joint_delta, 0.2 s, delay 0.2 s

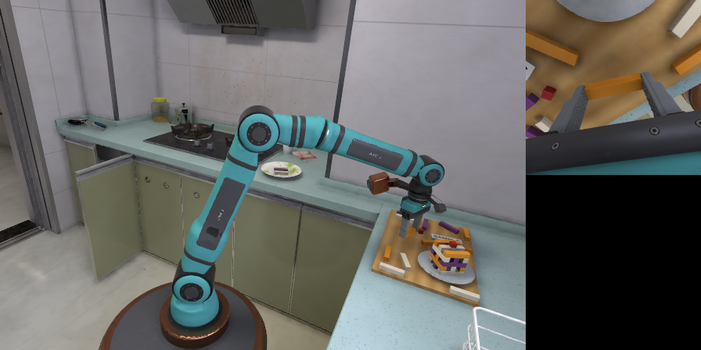R joints 64 15 91 0 74 -124, 389 -662 445, -1 0 -100, -87 49 1, 69. Base. Camera -697 -561 1030, 85 36 -39, 41 -91 6

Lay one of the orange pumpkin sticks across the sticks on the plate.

R432445532504521497498 B500500500
